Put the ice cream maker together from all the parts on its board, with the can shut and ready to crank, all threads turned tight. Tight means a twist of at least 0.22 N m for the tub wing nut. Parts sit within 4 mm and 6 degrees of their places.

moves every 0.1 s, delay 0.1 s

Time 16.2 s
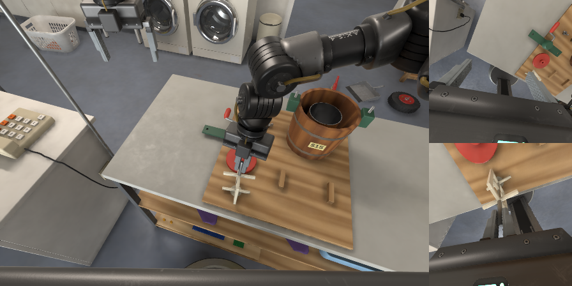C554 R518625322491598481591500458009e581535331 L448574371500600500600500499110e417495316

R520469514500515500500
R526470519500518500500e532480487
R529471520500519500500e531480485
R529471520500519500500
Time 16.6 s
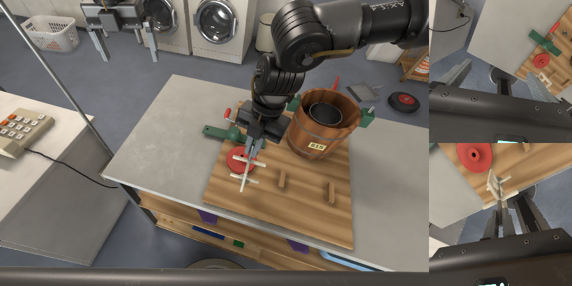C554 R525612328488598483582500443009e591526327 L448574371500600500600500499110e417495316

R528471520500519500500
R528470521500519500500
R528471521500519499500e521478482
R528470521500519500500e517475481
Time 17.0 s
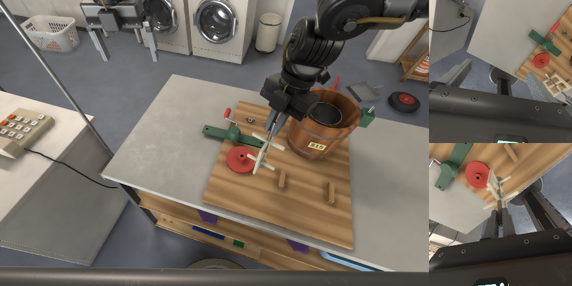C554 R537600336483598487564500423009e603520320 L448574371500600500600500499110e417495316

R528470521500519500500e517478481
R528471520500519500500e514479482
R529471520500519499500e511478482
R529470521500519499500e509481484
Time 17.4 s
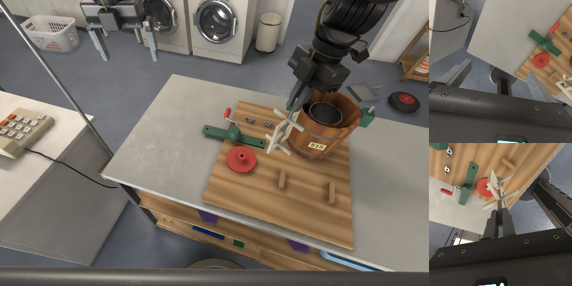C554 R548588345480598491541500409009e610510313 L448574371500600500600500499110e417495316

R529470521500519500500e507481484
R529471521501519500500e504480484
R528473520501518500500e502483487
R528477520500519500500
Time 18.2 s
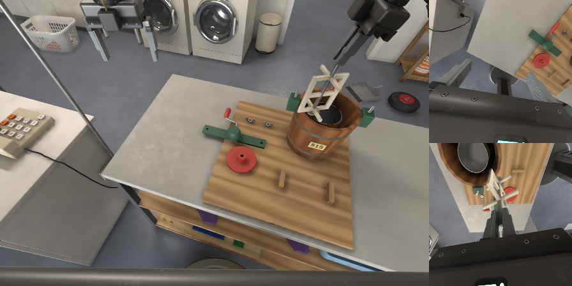C554 R572569362479598502488500401009e614500304 L448574371500600500600500499110e417495316

R530516521501519500500
R529524520501519500500
R528527520500519500500
R525525517500516500500
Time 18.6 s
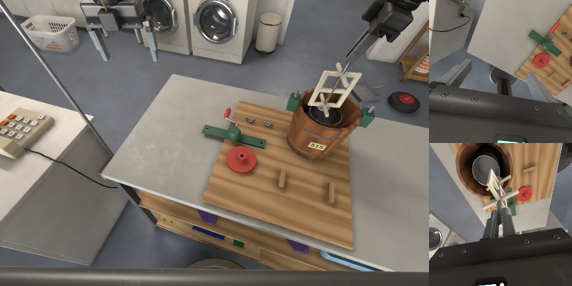C554 R584575370480598508462500408009e617505305 L448574371500600500600500499110e417495316

R519520514500513499500
R511511507
R503503502501503500500
hold
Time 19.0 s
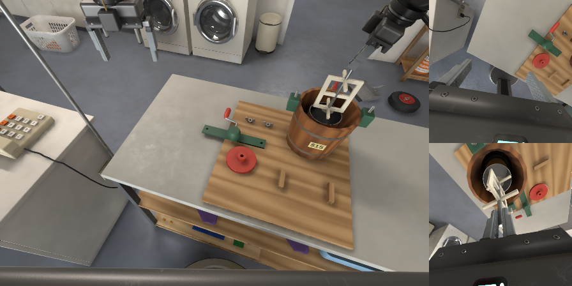C554 R592583376482598511446500416009e618511307 L448574371500600500600500499110e416495316

R499499499500500500500
hold
hold
R500504500
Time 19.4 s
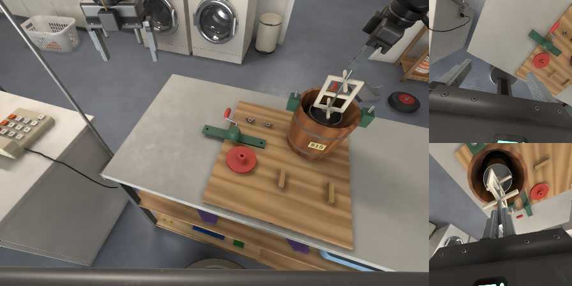C554 R592583376482598512445500417009e619511308 L448574371500600500600500499110e417495316

R501508499
R501511499
R501511500e502503500
R500511500
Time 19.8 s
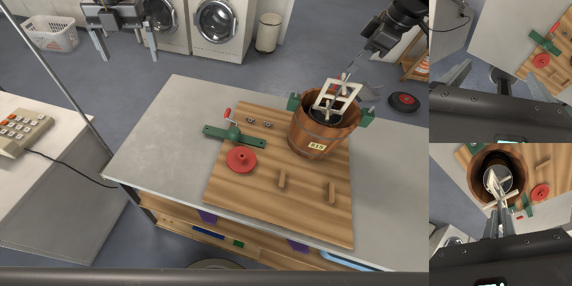C554 R592586376482598512445500417009e619513308 L448574371500600500600500499110e417495316

R499512499
R500518499
R500525500
R500534500
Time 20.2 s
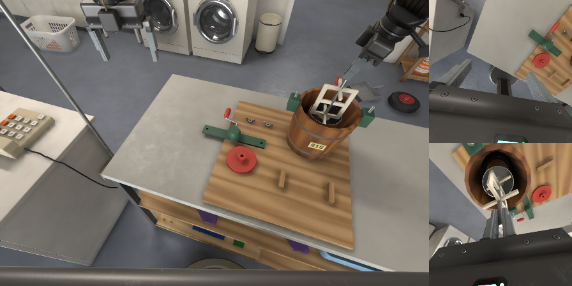C554 R592592376482598512445500417009e621516308 L448574371500600500600500499110e417495316

R500540499
R500542500
R500540500
R500531499e501516504
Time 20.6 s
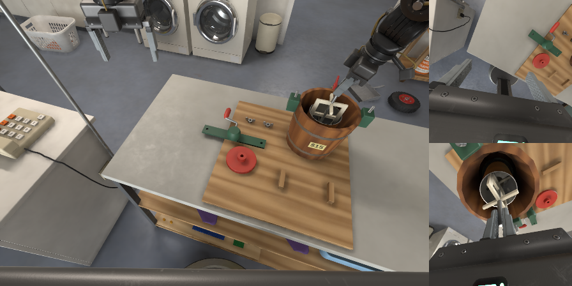C554 R592608376482598512445500416009e622525310 L448574371500600500600500499110e416495316

R500522499e500511503
R500514499e500508502
R500511500e500505501
R500510500
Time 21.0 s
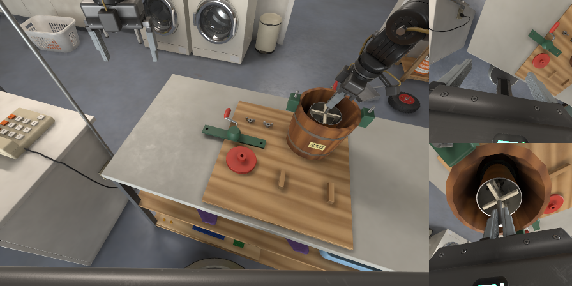C554 R592618376482598512445500416009e623530312 L448574371500600500600500499110e417495316

R500510499
R500506500
hold
hold
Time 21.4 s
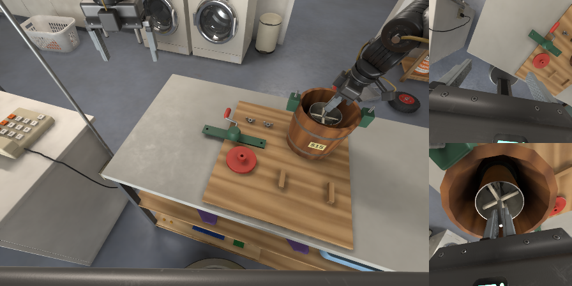C554 R592622376482598512445500416009e622532312 L448574371500600500600500499110e417495316

hold
R500501499500500500521
hold
hold
R500500500
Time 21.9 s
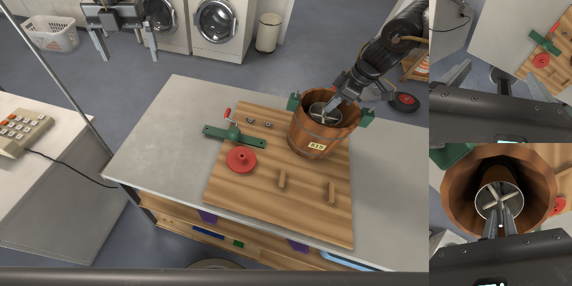C554 R592622376482598512445500416020e623532312 L448574371500600500600500499110e417495316

hold
hold
R500490500
R500474500
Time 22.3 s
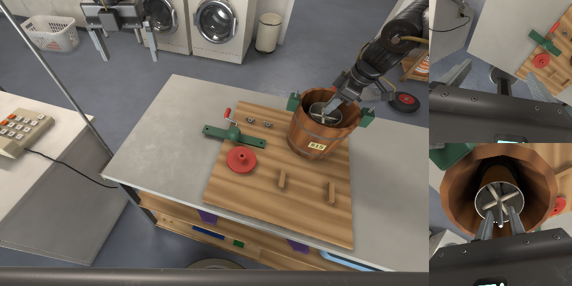C554 R592622376482598511445500417030e622532312 L448574371500600500600500499110e417495316

R490466497500500499503
R472470490499500498500
R456481485498500497504
R448492483497500497500e480489511
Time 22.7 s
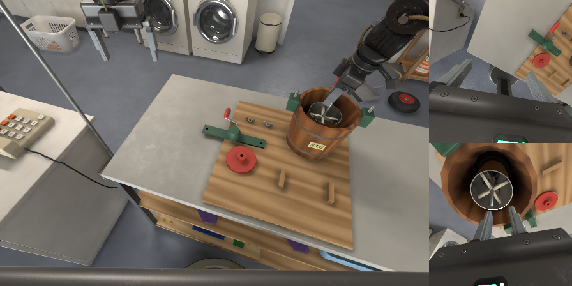C554 R585610374484598511445500417037e621526311 L448574371500600500600500499110e416495316

R445502483497500497505e475493515
R444509482497500497500
R447516482498500497504
R450524482498500497500
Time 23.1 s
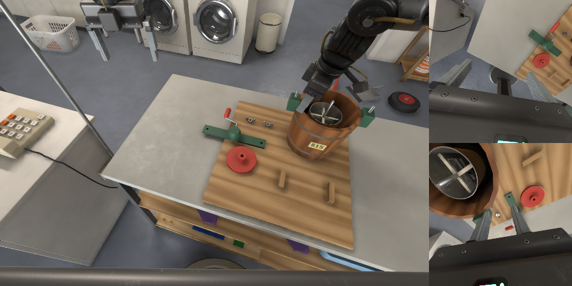C554 R563611366489599508445500417046e612523317 L448574371500600500600500499110e417495316

R454532484497501497504
R458539486497501497500e462521521
R462543487498500497504
R463544487498500497500
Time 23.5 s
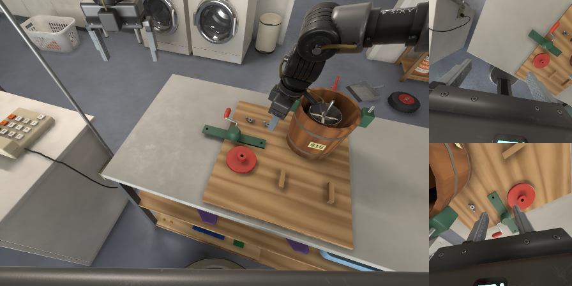C554 R545626360494600504444500417054e598530325 L448574371500600500600500499110e417495316

R463544487498500497504
R464543487498500497500
R468538488498500497500
R475530491
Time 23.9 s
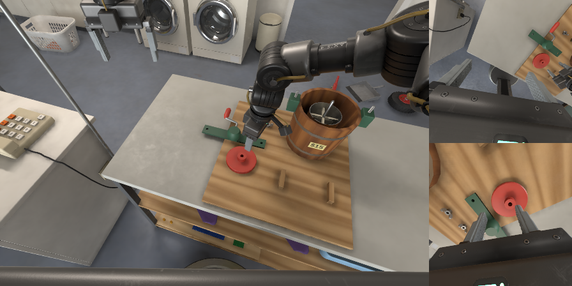C554 R530644355498600501444500417058e582543332 L448574371500600500600500499110e417495316

R484518495499500499500e480513503
R494508497e490502502
R499501499500500500503e497499501
hold
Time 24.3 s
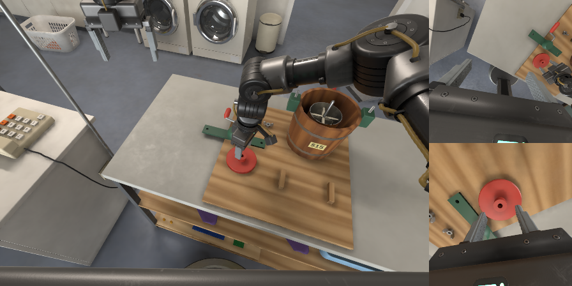C554 R524650353500600499444500417058e572549333 L448574371500600500600500499110e417495316

hold
hold
hold
R500513500
R501525500
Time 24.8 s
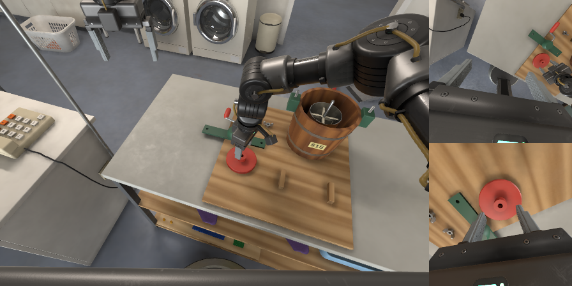C554 R524650353500600500444500417061e573549333 L448574371500600500600500499110e417495316

R501531500
R500527501
R500518500
hold
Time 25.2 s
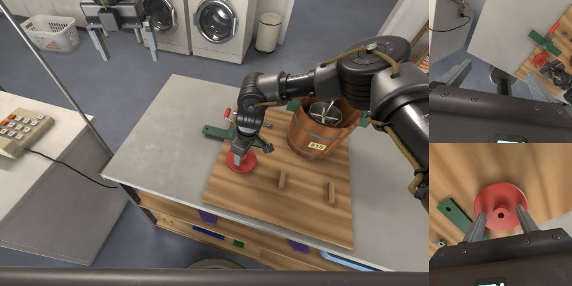C554 R525662353500600499444499417061e571557332 L448574371500600500600500499110e417495316

hold
R500499500501500500460
R500499500501500500460
R500500500500500500460
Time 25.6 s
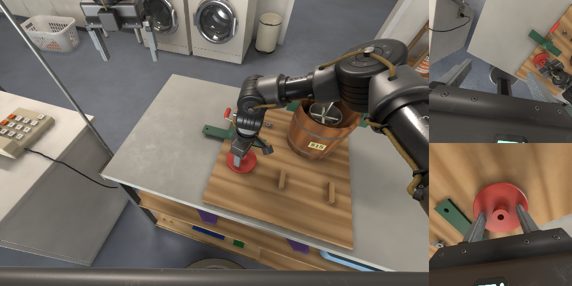C554 R525662353500600500444500417059e571558333 L448574371500600500600500499110e417495316

R500500500500500500460
R500500500500500500462
hold
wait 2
R502484500500501500500
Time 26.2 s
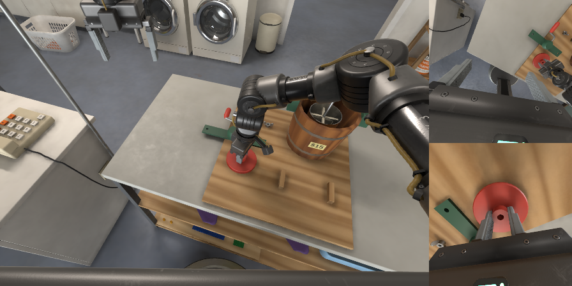C554 R525662353500600500444500417029e571558332 L448574371500600500600500499110e417495316

R506468502500502500500e510474501
R514457505500506500500e517466501
R523454507499510500500
R528452508499512500500
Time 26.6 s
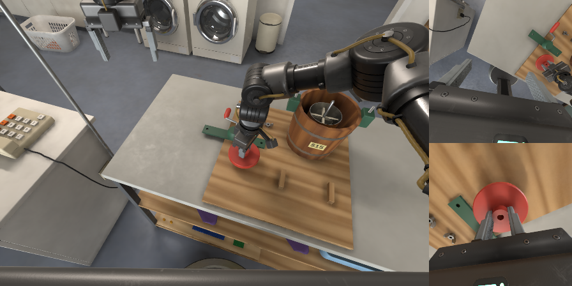C554 R527652354500600500441500420029e575550333 L448574371500600500600500499110e417495316

R529452509500512500500
R529453509500512500500
R529452509500512500500e524467490
R529452509499512500500
